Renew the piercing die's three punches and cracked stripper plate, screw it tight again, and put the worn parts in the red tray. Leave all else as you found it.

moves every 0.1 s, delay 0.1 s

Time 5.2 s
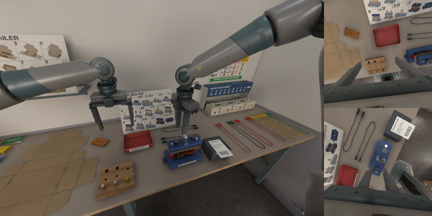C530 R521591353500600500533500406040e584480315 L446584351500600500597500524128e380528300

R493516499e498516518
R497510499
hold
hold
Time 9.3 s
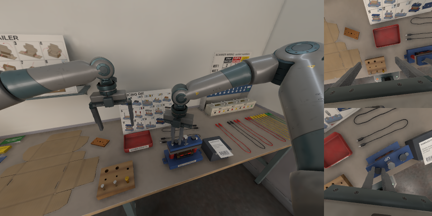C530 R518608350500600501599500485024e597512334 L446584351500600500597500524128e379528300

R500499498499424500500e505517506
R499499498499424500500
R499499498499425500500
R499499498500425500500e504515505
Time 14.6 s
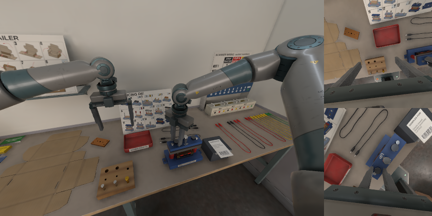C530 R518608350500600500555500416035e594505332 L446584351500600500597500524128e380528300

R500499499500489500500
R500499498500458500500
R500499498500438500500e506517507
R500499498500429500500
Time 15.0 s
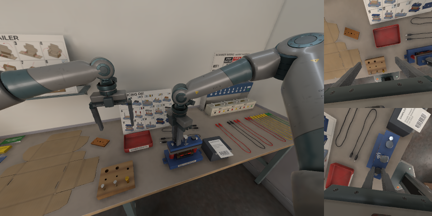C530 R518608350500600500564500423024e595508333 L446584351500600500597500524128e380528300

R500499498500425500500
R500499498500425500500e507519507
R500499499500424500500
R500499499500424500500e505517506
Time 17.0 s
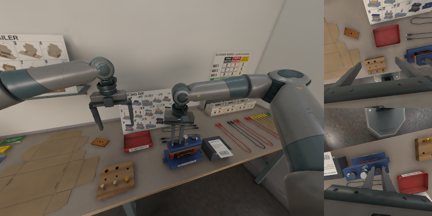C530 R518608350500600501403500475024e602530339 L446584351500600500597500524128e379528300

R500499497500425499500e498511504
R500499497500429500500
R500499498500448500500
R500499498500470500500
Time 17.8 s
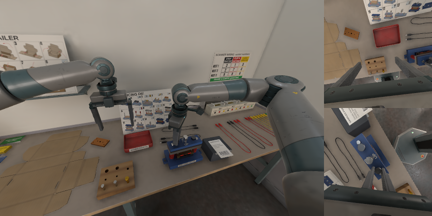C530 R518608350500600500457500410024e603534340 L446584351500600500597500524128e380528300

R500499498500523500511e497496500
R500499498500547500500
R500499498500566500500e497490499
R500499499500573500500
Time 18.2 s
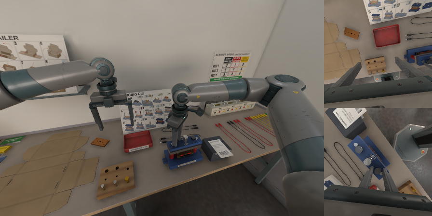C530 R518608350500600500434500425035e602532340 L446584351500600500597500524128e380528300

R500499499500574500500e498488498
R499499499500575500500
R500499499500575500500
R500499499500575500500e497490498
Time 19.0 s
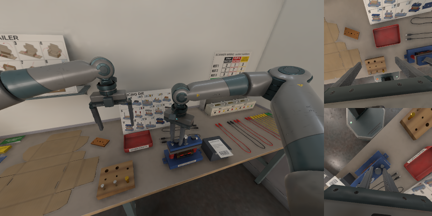C530 R518607350500600500439501579035e601525338 L446584351500600500597500524128e380528300

R500499498501575500500
R500499498501575500500e496487497
R500499499501575500500
R500499499500575500500
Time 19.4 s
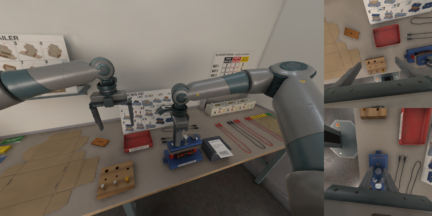C530 R518608350500600500507500600035e600521337 L446584351500600500597500524128e380528300

R500499499500575501500e495486496
R500499499500576500500
R500498499501576500500
R500499499501576500500
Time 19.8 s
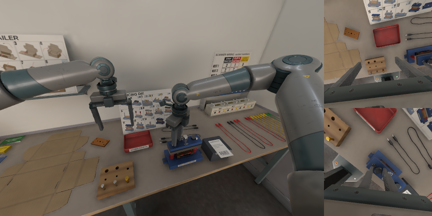C530 R518608350500600500579500562035e599516336 L446584351500600500597500524128e380528300

R500499499501575500500e493485496
R500499499500575500500
R500499499500575500500
R500499499500575500500e490483495
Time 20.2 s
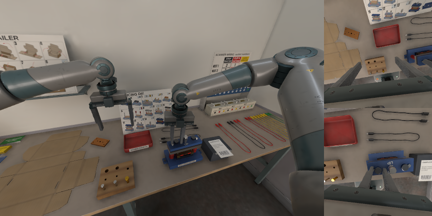C530 R518608350500600500599500483035e597512334 L446584351500600500597500524128e380528300

R499499499500575500500
R500499499500572500500
R500498499500553500500
R500499499500526500465
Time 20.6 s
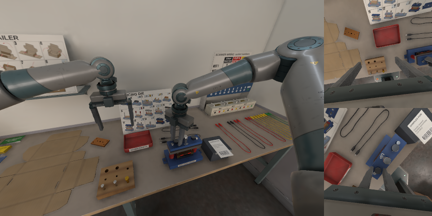C530 R518608350500600500556500417035e595506332 L446584351500600500597500524128e380528300

R500499499500489500500
R500499498500458499500e502511506
R500499498500438500500
R500499498500428500500e506517507
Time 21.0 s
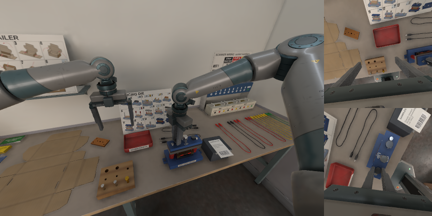C530 R518607350500600500565500424024e595508333 L447584351500600500597500524128e380528300

R500499498500425500500
R500499498500425500500
R500499499500425500500e506518507
R500499499500425500500
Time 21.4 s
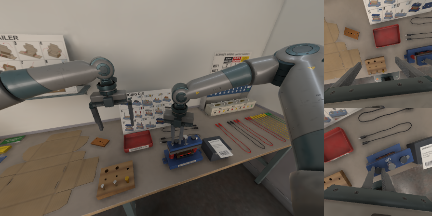C530 R518607350500600500600500495024e598514335 L446584351500600500597500524128e380528300

R500499499500425500500e504516506
R499499499500424500500
R499499498500424500500e503515505
R499499498500424500500
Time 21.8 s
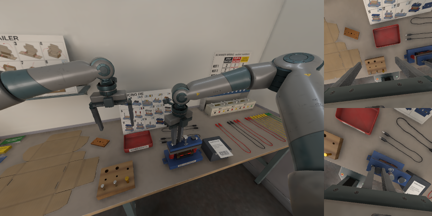C530 R518608350500600500571500571024e599519336 L446584351500600500597500524128e379528300

R499499498500424500500
R499499498500425500500e500515505
R499499498499425500500
R499499498499425500500e500512504
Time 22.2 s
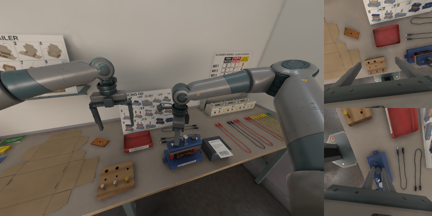C530 R518607350500600501495499600024e601523337 L446584351500600500597500524128e379528300

R499499498500424500500
R499499497500424500500
R499499497500424500500e499512504
R499499497499424499500
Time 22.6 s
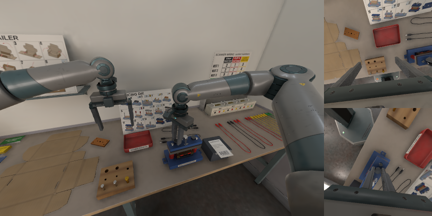C530 R518607350500600501423499563024e602527338 L446584351500600500597500524128e379528300

R499499497499424499500
R499499497499425499500e499511504
R499499497499425499500
R499499497500425499500e497510504
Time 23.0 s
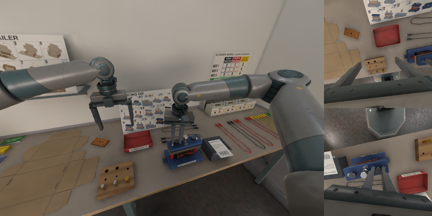C530 R518607350500600501401500485024e602530339 L446584351500600500597500524128e379528300

R500499497500424499500
R500499497500428499500e499509503
R500499498499447499500
hold
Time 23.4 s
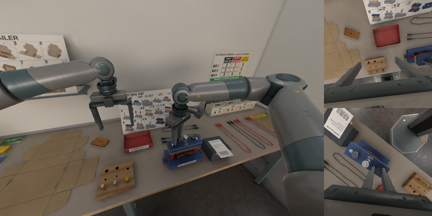C530 R518607350500600501443500418024e602533340 L446584351500600500597500524128e380528300

hold
R500499498500496500500
hold
hold
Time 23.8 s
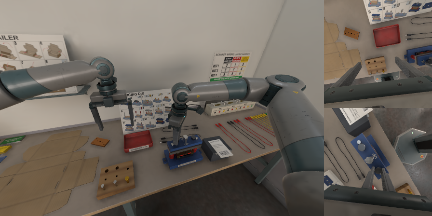C530 R518607350500600500458500409024e602534340 L446584351500600500597500524128e380528300

hold
R500499498500524500510
R500499498500547500500e497495500
R500499498500566500500
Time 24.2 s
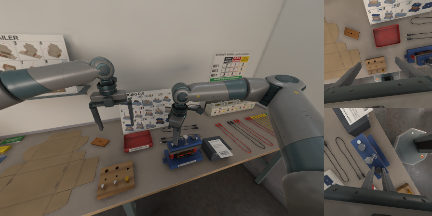C530 R518607350500600500448500414034e602533340 L446584351500600500597500524128e380528300

R500499499500572500500e496490499
R500500499500574500500
R500499499500575500500e497488498
R500499499500576500500
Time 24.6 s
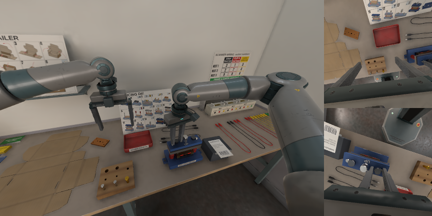C530 R518607350500600500403500476034e602530339 L446584351500600500597500524128e380528300

R500499499500576500500
R500499499500576500500e497489498
R499499499500575500500
R500499499500575500500
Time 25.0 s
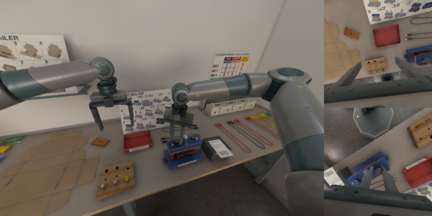C530 R518607350500600500417500556034e601526338 L446584351500600500597500524128e380528300

R499499499501575500500e497489498
R500499498501576500500
R500499498501576500500e496486497
R500499499500576500500
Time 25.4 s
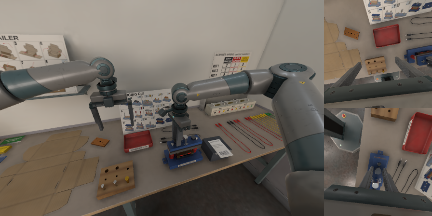C530 R518607350500600500496500600034e600522337 L446584351500600500597500524128e380528300

R500499499500575500500
R500498499500575500500e495487497
R500499499501575500500
R500499499501575500500e494484496
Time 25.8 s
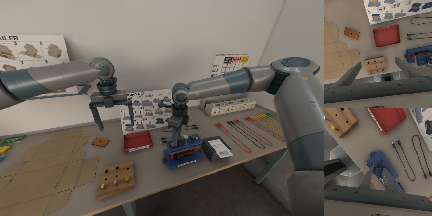C530 R518608350500600499564500577034e599518336 L446584351500600500597500524128e380528300

R499499499501576500500
R500499499500576500500e493484496
R500499499500576500500
R500499499500575500500
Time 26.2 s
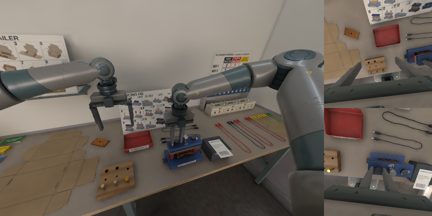C530 R518608350500600500600500504034e598513334 L446584351500600500597500524128e380528300

R500499499500575500500e490483495
R499498499501575500500
R500498499501572500500
R500498498500552500500
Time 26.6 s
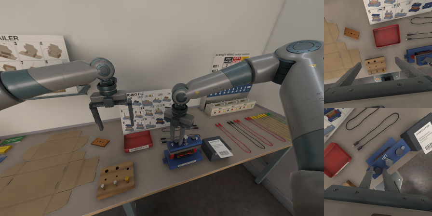C530 R518608350500600500570500429034e595507332 L446584351500600500597500524128e380528300

R500499499500526500465
R500499499500489500500
R500500499500459500500e503512505
R501500499500438500500
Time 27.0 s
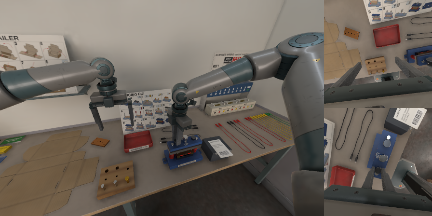C530 R518607350500600500552500414024e595507332 L446584351500600500597500524128e380528300

R501500499500428500500
R500500499500425500500e506519508
R500500499500424500500
R500500499500424500500
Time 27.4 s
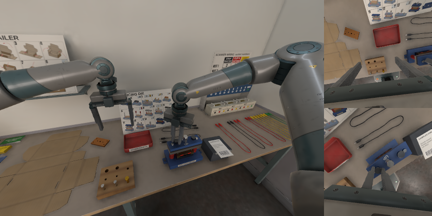C530 R518607350500600500597500474024e597512334 L446584351500600500597500524128e380528300

R500500499500424500500e505518506
R500500499500424500500
R499500499500424500500
R499500499500424500500e503516506
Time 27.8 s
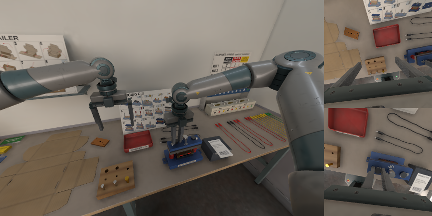C530 R518607350500600500584500554024e599517336 L446584351500600500597500524128e380528300

R499500499500424500500
R499500498500424500500e502514505
R499500498500424500500
R498500498500424500500e501515505
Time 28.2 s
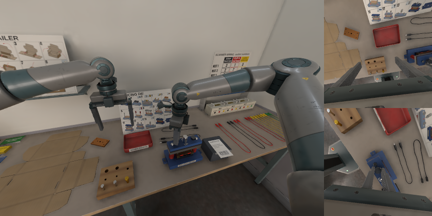C530 R518607350500600500516500599024e600522337 L446584351500600500597500524128e379528300

R498500498499424500500
R498500498499424500500e502512504
R498500497499424500500
R498500497499423500500
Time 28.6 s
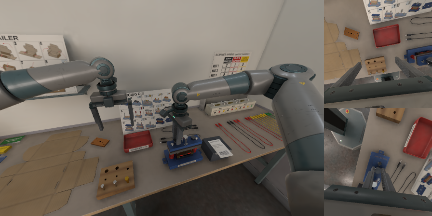C530 R518607350500600500438500578024e601526338 L446584351500600500597500524128e379528300

R499500497499423500500e500513504
R499500497499424500500
R499500497499424500500
R499500497499424500500e499512504
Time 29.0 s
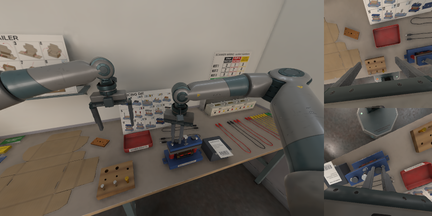C530 R518607350500600501400500506024e602530339 L446584351500600500597500524128e379528300

R499500497499424499500
R500500497500424499500
R500500497500428499500e499510503
R500500497500447500500
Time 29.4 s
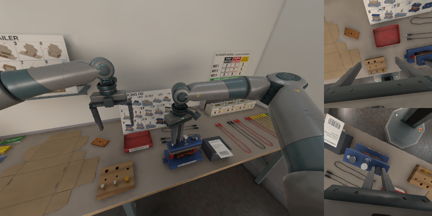C530 R518607350500600500428500430024e602533340 L446584351500600500597500524128e379528300

hold
R500500498500487500500
hold
hold
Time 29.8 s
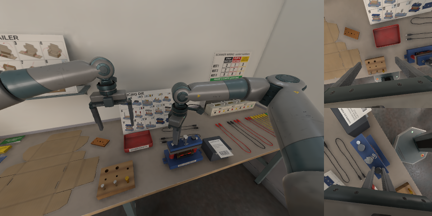C530 R518607350500600501457500410024e603533340 L446584351500600500597500524128e380528300

hold
hold
R500500498500522500511
R500500498500545500500e498495500
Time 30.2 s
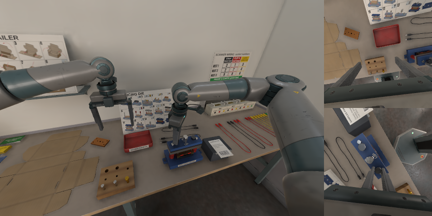C530 R518607350500600500454500411027e603533340 L446584351500600500597500524128e380528300

R500500498500563500500
R500498499500569500500
R500499498499571500500e497491499
R500499499500572500500
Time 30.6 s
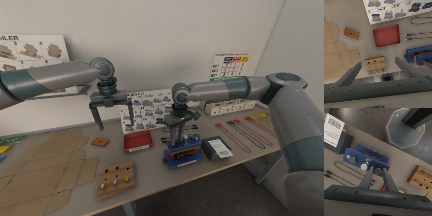C530 R518607350500600500407500463035e602531339 L446584351500600500597500524128e380528300

R500499499500573500500
R500499499500573500500e497490498
R500499499500573500500
R500499499500572500500
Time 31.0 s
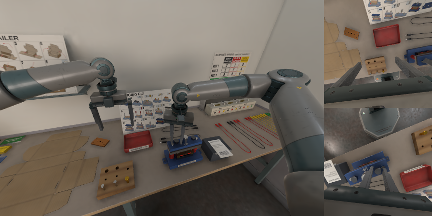C530 R518607350500600500409500541035e601528338 L446584351500600500597500524128e380528300

R500499499500572500500e497489498
R500499499500572500500
R499498499501573500500
R499499498501573500500e496488498
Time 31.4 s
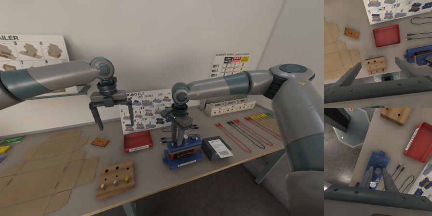C530 R518607350500600500466500594035e601524338 L446584351500600500597500524128e380528300

R500499498501572500500
R500499499500572500500e496487497
R500499499500572500500
R500499499500573500500
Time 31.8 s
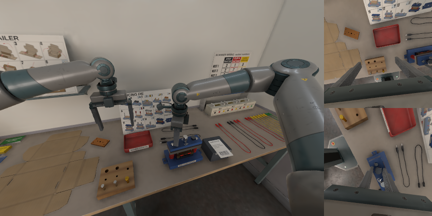C530 R518607350500600500553500585035e600520337 L446584351500600500597500524128e380528300

R500499499501573500500e495487497
R500499499501573500500
R500499499501572500500e493484496
R500499499500572500500
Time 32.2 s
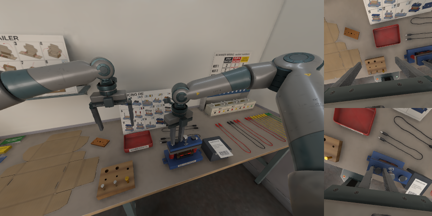C530 R518607350500600500595500530035e598516335 L446584351500600500597500524128e380528300

R500499499500572500500
R500499499500573500500e492484495
R500499499500573500500
R500499499500569500500
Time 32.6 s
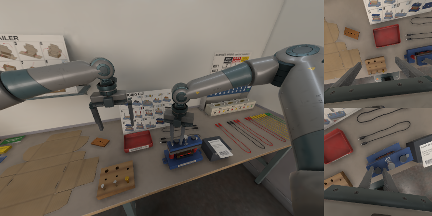C530 R518607350500600500588500453035e597510333 L446584351500600500597500524128e380528300

R500498499500550500500
R500499499500525500465
R500499499500489500500e498502502
R500499498500460499500
